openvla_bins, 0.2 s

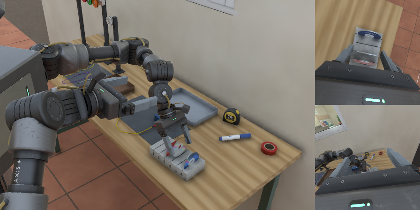R -52 -37 806, 74 -22 63, 65 46 -60, 110. L 83 150 1172, 35 92 15, -73 37 -57, 79. Camera 864, 0 -83 -56

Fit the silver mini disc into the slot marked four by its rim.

128 128 128 128 128 128 255 128 130 129 128 128 128 175
